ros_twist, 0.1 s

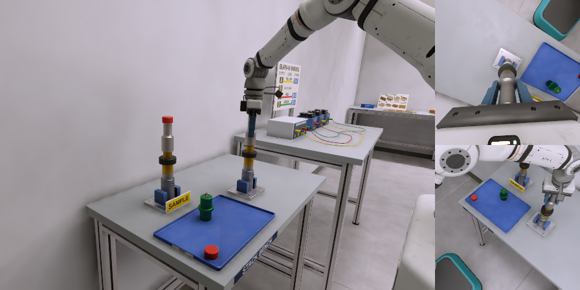R 676 -246 235, 0 0 -100, -61 79 0, 38. Base. Camera 170 548 417, 62 -75 -24, -76 -65 5

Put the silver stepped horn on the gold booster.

twist: {linear: {x: 0.001, y: -0.001, z: 0.009}, angular: {x: -0.03, y: 0.01, z: -2.09}}
gripper: {position: 0.000}
cmd_vel: {linear: {x: 0.000, y: 0.000}, angular: {z: 0.00}}
